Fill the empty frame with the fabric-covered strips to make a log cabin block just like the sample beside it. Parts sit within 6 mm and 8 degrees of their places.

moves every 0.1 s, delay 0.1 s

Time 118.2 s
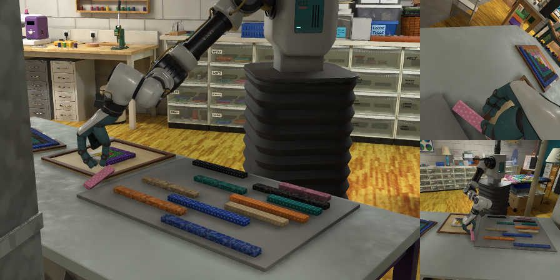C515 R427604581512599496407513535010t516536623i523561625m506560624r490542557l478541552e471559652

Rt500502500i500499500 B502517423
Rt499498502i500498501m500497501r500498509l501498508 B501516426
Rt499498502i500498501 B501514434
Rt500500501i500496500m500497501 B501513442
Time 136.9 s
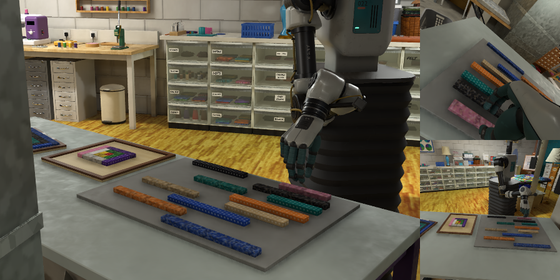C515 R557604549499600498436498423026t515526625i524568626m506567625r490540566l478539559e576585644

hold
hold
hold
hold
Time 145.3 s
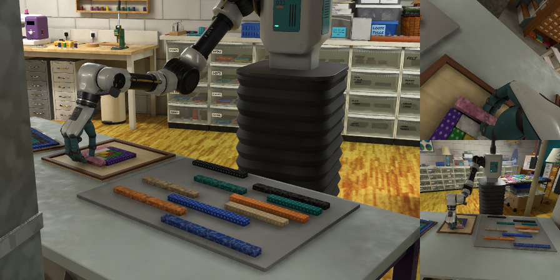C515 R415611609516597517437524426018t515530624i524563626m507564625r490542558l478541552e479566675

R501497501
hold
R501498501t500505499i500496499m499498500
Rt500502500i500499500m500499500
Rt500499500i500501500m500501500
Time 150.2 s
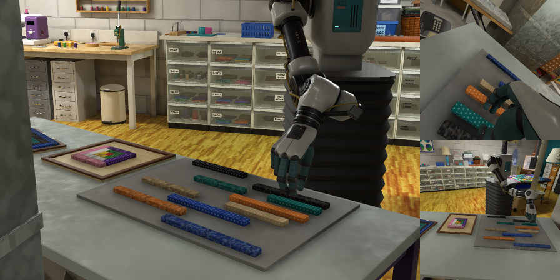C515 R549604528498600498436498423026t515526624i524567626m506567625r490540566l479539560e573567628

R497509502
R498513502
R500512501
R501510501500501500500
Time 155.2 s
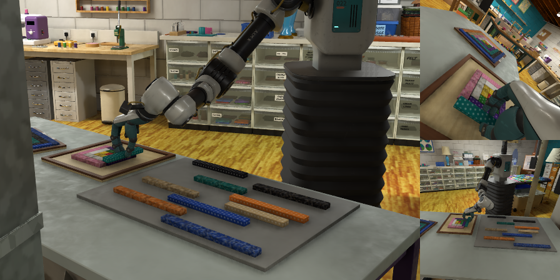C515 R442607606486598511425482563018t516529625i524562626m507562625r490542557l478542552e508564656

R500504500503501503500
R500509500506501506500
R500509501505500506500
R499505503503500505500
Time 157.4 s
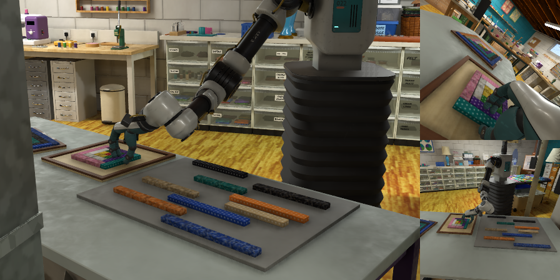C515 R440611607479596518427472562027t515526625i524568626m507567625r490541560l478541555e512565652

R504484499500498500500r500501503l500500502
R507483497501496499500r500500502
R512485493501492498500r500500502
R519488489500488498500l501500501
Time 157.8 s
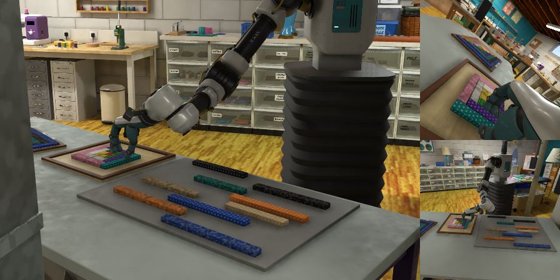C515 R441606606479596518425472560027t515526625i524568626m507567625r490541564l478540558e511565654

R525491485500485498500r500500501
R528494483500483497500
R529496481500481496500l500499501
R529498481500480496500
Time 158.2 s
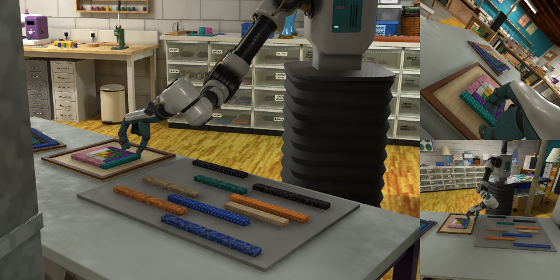C515 R450603600479597514414475544027t515526625i524568626m507567625r490540566l479540559e513569658

R529498481500480496500
R530498481500481496500
R530498481500481497500
R529499481500481497500
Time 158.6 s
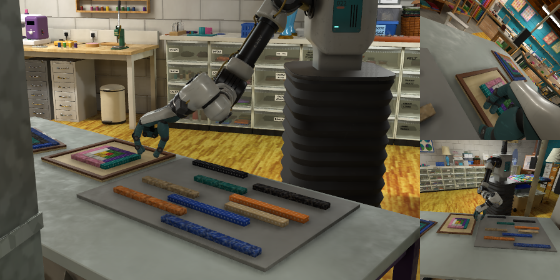C515 R464603591482598508403481514027t515526625i524568626m507567625r490540566l478539559e518574662

R529499480500481496500
R529498480500481496500
R529498481500480496500
R530499481500480496500
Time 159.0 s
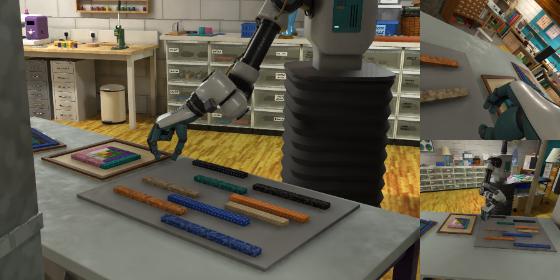C515 R475603584484599504402485490027t515526625i524568626m507567625r490540566l478539559e522576662

R529499481500481496500
R529498481500481497500
R529498481500481497500
R529498480500481496500
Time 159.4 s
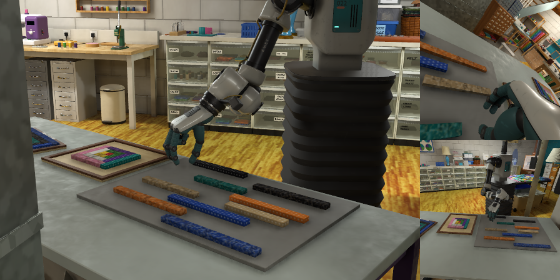C515 R488603574489599501409490459027t515526625i524568626m507567625r490540566l478539559e529579661

R529499480500481496500
R529500481500481496500
R527502482500482497500
R524504484500484497500
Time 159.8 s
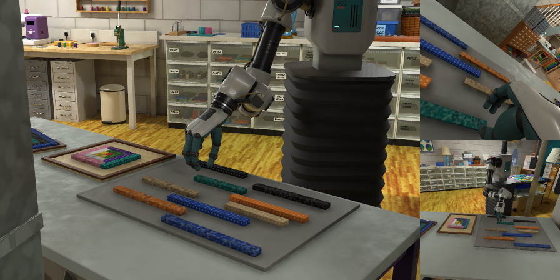C515 R500603566495600499423495436027t515526625i524568626m507567625r490540566l478539559e535580658

R519506487500487497500
R514507491499491498500
R509508495499495499500
R504510499
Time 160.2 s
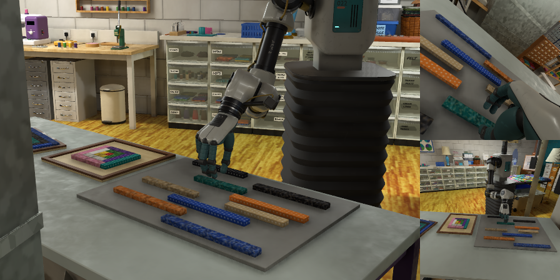C515 R507607561498600498435497424027t515526625i524568626m507567625r490540566l478539559e538581657

R502510501500499500500
R501509501
R501505501
hold
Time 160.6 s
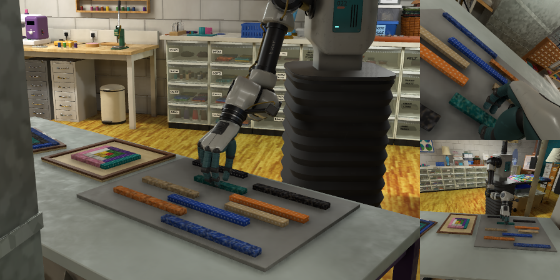C515 R508611560498600498436498423027t515526625i524568626m507567625r490540566l478539559e538582658

hold
hold
Rt500506500i500493500m499495500
hold
Rt500506500i500493500m500495500
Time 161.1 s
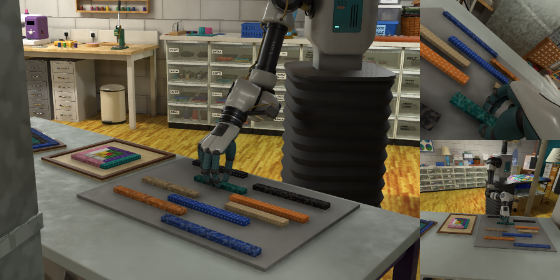C515 R508611561498600498436498423021t515529625i524565626m506565625r490540566l478539559e538582658

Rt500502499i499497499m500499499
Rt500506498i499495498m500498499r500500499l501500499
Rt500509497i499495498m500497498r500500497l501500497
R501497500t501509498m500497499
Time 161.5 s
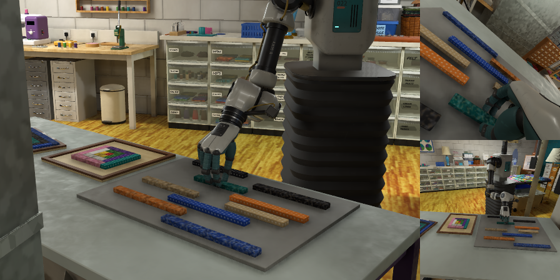C515 R508611561498600498436498423018t515530624i524562626m506563625r490540565l479539558e538582658

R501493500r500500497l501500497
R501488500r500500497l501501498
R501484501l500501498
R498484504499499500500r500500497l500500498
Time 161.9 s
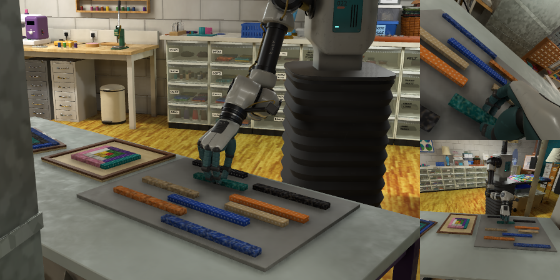C515 R508609560498600498436498423018t515530624i524562626m506563625r490540561l479539555e538581657

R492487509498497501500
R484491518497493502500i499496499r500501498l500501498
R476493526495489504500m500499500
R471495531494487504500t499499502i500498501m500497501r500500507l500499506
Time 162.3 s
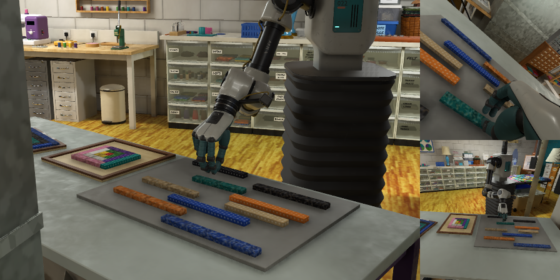C515 R501604567496600493444492418006t516538623i523557624m506560624r490541559l479540553e526579668

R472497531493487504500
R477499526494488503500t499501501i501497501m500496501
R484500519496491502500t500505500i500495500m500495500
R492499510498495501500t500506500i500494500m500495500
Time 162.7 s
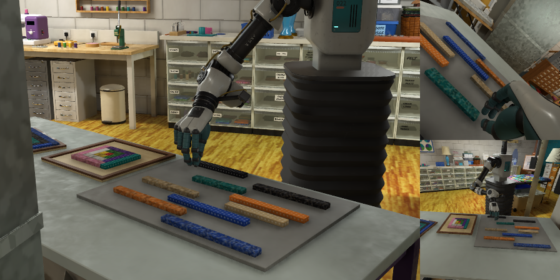C515 R491604577493599484459483411002t515538625i524554626m506556626r490540566l479539559e503565687

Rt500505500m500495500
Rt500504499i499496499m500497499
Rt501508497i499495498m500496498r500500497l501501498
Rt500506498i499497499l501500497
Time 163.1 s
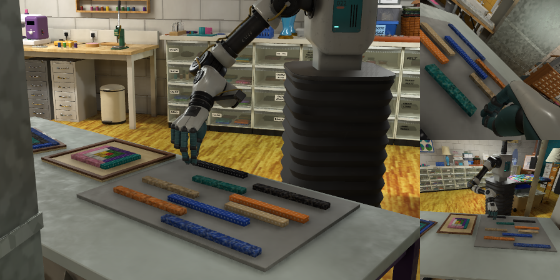C515 R490604578493598484460482410000t515542624i524550626m506551625r490540565l479539559e501562689

Rt500505499m500498500l501500498
Rt500501499i500500499m500501500
Rt500493500i501508501m500508500r500500501l500500501
Rt500486500i500512500m500511500r500500502l500500502
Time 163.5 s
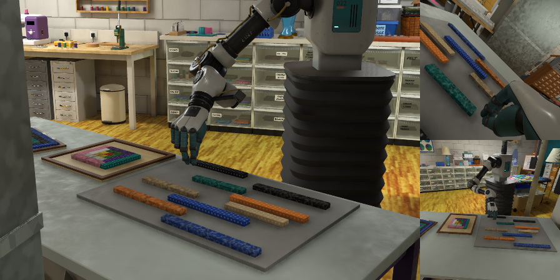C515 R490604578493598484460482410000t515541624i524552626m507553625r490540563l479539557e501562689

Rt500485500i500514500m500514500
Ri500511499r500500502
Ri500506500l500500501
hold
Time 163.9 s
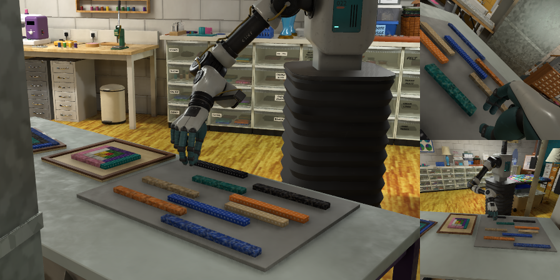C515 R490604578493598484460482410024t515527624i524566625m507567625r490540566l479539559e501562689

hold
R505498496501501500500
R510497490502504499500
R517497481504507498500
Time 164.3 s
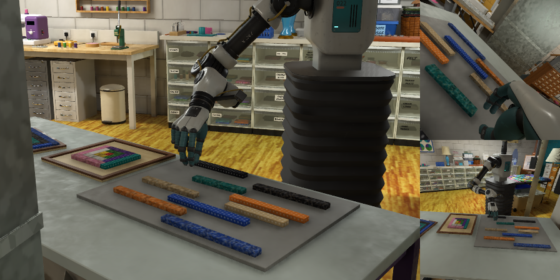C515 R492604577493599485458484411026t515526624i524567626m507567625r490540566l479539559e504566686

R525498473505510497500
R530500469506512496500
R530503469507512496500
R524505475506509497500
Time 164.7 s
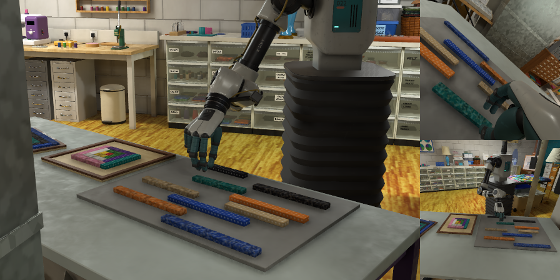C515 R502605565497600494444494418026t515526624i524567626m507567625r490540566l479539559e527580665

R517507483504506498500
R509509493502504499500
R504511498
R501511501
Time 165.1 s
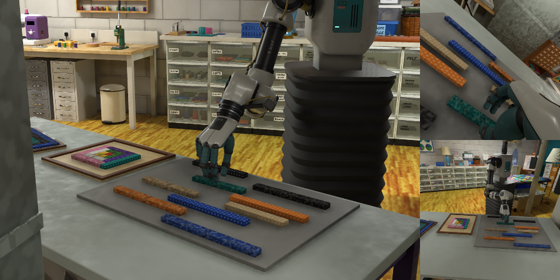C515 R507609560499600498438498421026t515526624i524567626m507567625r490540566l479539559e536581658

R500508501
R501504501
hold
hold
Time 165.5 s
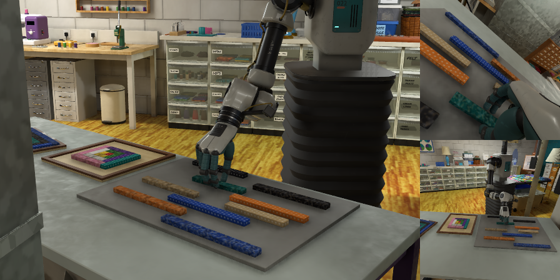C515 R507612561499600498438498421026t515526624i524567626m507567625r490540566l479539559e537581658

hold
Rt500505500i500494499m500496500
R500498500
Ri500494500m500496500
Rt500499500i500501500m500495500
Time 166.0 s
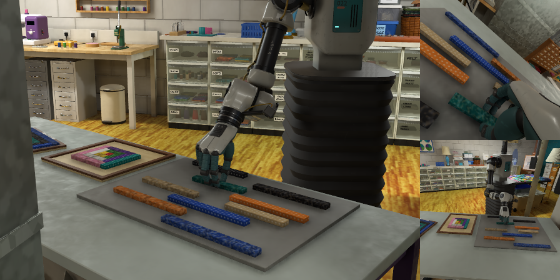C515 R507612561499600498438498421020t515529624i524563625m507564625r490540566l479539559e537581658

Rt500501500i499500500m499500500
Rt501506499i499498499m500499499r500500499l500500499
R501497501t501509498i499496499m500499499r500500497l500500497
R501494501m500497499l501500497
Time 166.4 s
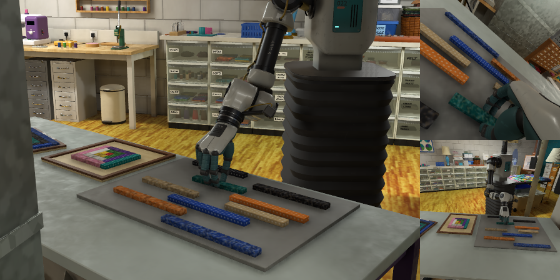C515 R507612561499600498438498421019t515529624i523563625m506564625r491540566l479539559e537581658

R501489501i500496499m500496499r500500497
R501485500r500500497l501501497
R500484502499499501500
R495486507499497501500r500500497
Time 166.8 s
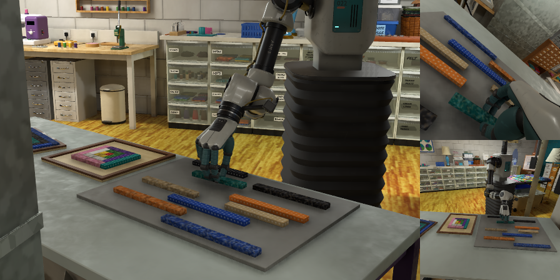C515 R507607561499600498439497421018t515530624i524563625m507563625r491540561l479540555e535581658

R488490515497495502500l500501498
R478492523495492503500
R473494530494489504500i499496499r499501498
R472496532494488504500
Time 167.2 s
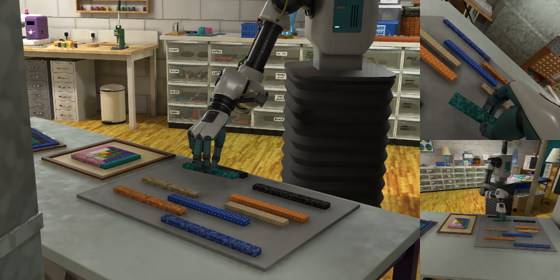C515 R498604569495600491448490415018t515530624i524563625m507563625r490540559l479541553e520577672

R477499528494489503500
R484499520495492502500
R490499512497495501500r500502499l500501500
R496499505499497501500
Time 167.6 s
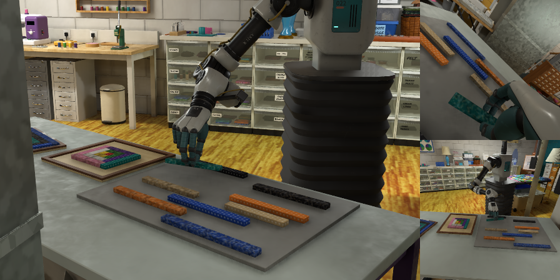C515 R491604577493599484459483411018t515530624i523563625m507563625r490541558l479541553e504566687

hold
R501499500
hold
B499499499
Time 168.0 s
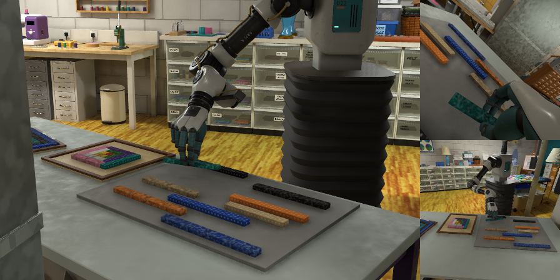C515 R490604578493598484461482410018t515530624i523563625m507563625r490543557l479542552e500562689

B497495493
B493489483
B488481472
R498499502 B483475463
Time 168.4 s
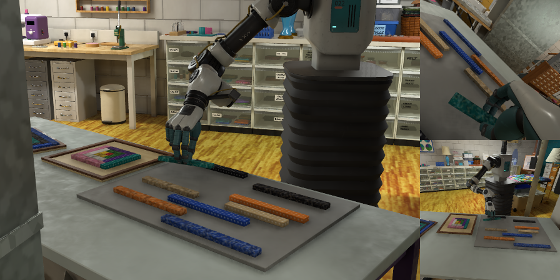C515 R482604585492598484456482412018t515530624i523563625m507563625r490543557l479542552e496562696

B480471457
B479469453
B479468452
B480471455
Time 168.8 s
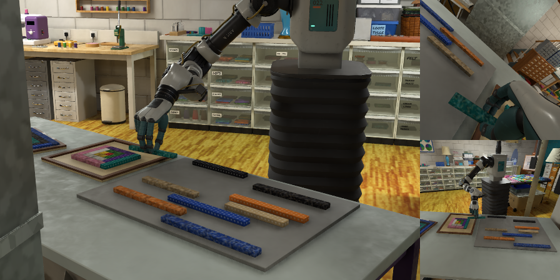C515 R456604613490598485445482418018t515530624i523563625m507563625r490543557l479542552e486562720

B482474460
B486479467
B490485476
B495492487
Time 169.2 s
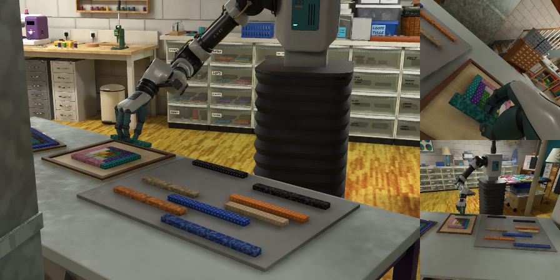C515 R441604635489598486437482424018t515530624i523563625m507563625r490543557l479542552e482562738

hold
hold
hold
hold
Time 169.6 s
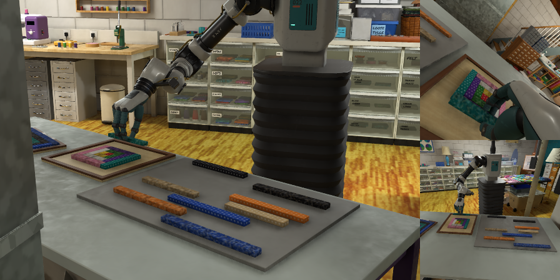C515 R440604635489598486437482425018t515530624i523563625m507563625r490543557l479542552e482562739

hold
R501504501500501500500
R503509500499502500500
R504513500496501503500
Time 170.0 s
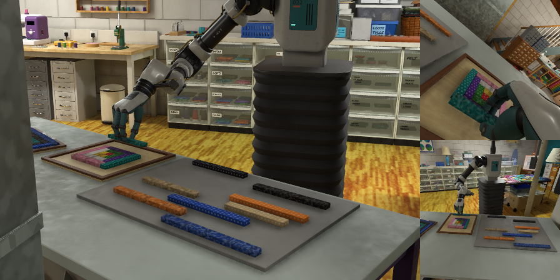C515 R440606635489598486436482425018t515530624i523563625m507563625r490543557l479542552e482563738

R503512500494500506500
R501509499494500505500
R499504497496500503500
R498502496
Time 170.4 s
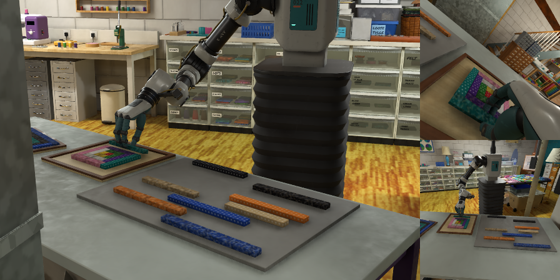C515 R440610635483596479437473427018t515530624i523563625m507563625r490543557l479542552e489568740

R498500496
R500500498
R501500500
hold
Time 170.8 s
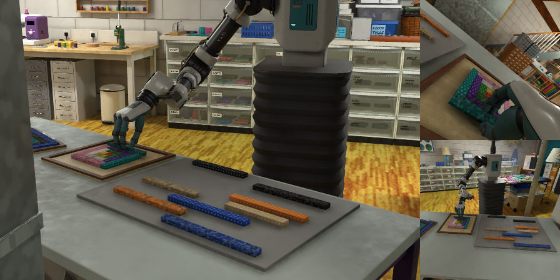C515 R440611634482596479437472427018t515530624i523563625m507563625r490543557l479542552e489569739

hold
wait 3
R501499499t499506498
R501499498
hold
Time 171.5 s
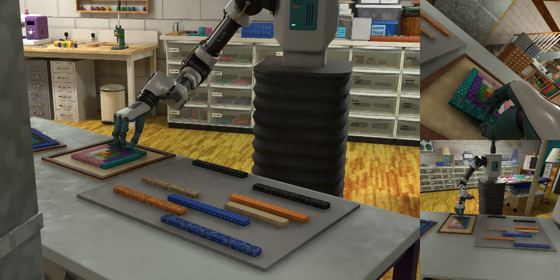C515 R440611634482596479437472427018t514530624i523562625m507563625r490543557l479542552e490569738

hold
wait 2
Rt501505499i500498500m500498499
Rt500502500i500499500m500499500
Rt500499500i500501500m500501500
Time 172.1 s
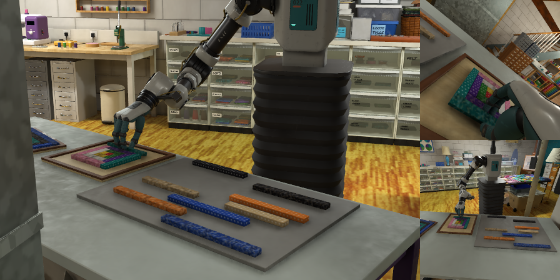C515 R440611634482596479437472427018t514529624i523562625m507563625r490543557l479542552e490569738

Rt500497500i500503500m500503500
hold
hold
R501498500i500502500m500502500r500498503l500499502
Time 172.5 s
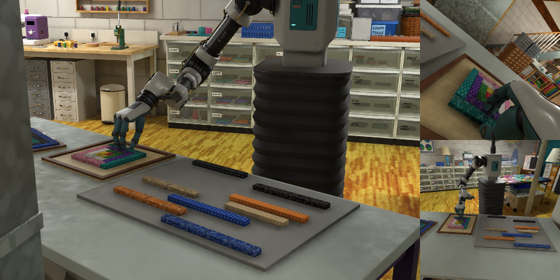C515 R440611634482596479437472427024t514527624i524565626m507566625r490543557l479542552e490569738

R501493500r500498504l500498505
R501487499r500499503
R502484493501502499500r500500502l500500503
R503484485501504498500r500500502l500500502
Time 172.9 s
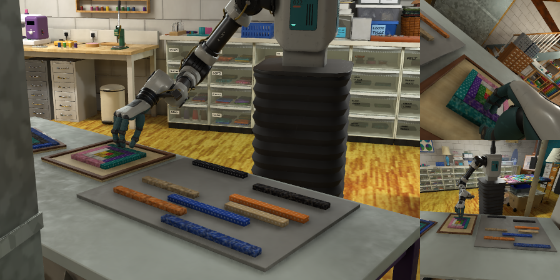C515 R440608634482596479437472427026t514526624i524567626m507567625r490541561l478540557e488568738

R504486474502507497500
R505490465504510496500r500500502l501499502
R506493458505512494500r500500502
R507495454506512493500r500500502
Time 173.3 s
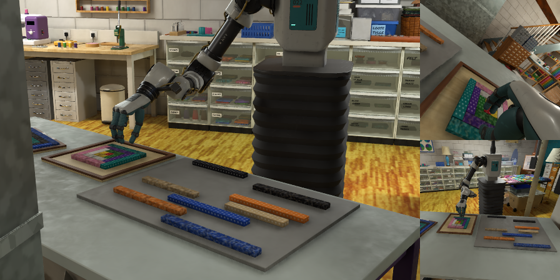C515 R441604623485598484428479434026t514526624i524567626m507567625r490541564l479539559e496578716

R507497452506513493500r500500502
R507499454505513494500
R507500459505512495500
R506500466504510496500
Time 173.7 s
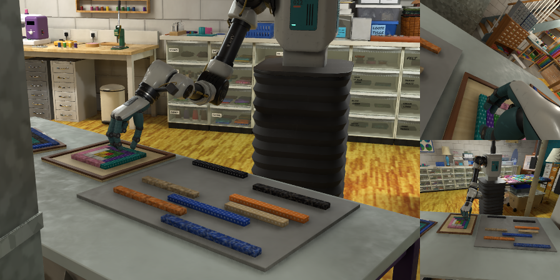C515 R444604603494600494415492448026t514526624i524567626m507567625r490541566l479539560e506576685

R505500475503507497500
R503499484502505498500
R502499493
hold
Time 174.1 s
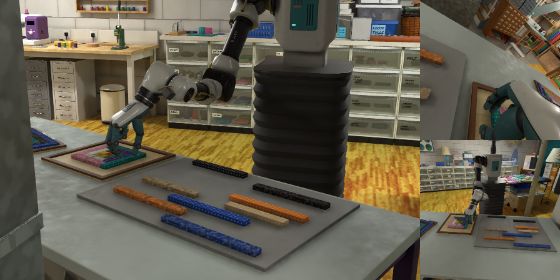C515 R446604594498600499411498455026t514526624i524567626m507567625r490541566l479539560e508572674

hold
hold
hold
hold
hold
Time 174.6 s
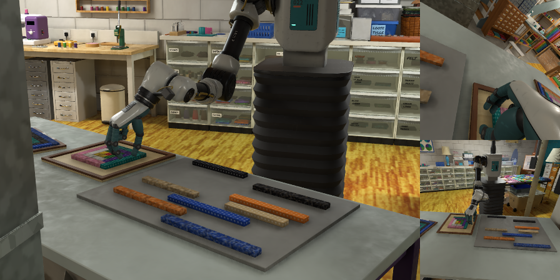C515 R446604594498600499410498456026t514526624i524567626m507567625r490541566l479539560e509571674

R502498502
hold
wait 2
B501501501
B504504509
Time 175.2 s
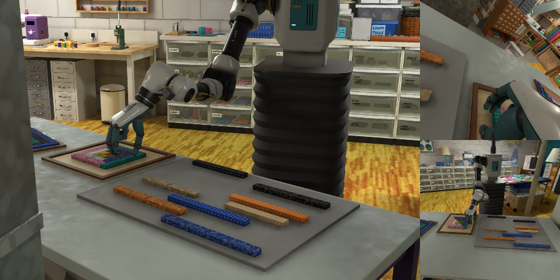C515 R446604594498600499410498456026t514526624i524567626m507567625r490541566l479539560e509572674

B511510523
R502498498 B519517539
B526524553
B530530564
